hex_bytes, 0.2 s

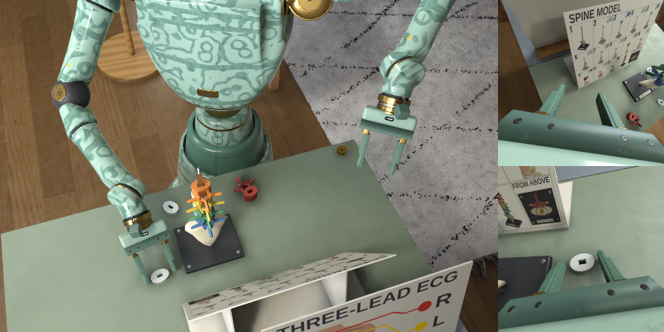R -217 1201 587, 34 67 -65, -88 0 -47, 60. L 278 941 717, -20 77 -60, -95 1 33, 59. Base. Camera 1218, 0 80 60, 100 0 0

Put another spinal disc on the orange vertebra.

7FC7FF8098067FC7FBAF5800800800800800800768800800800
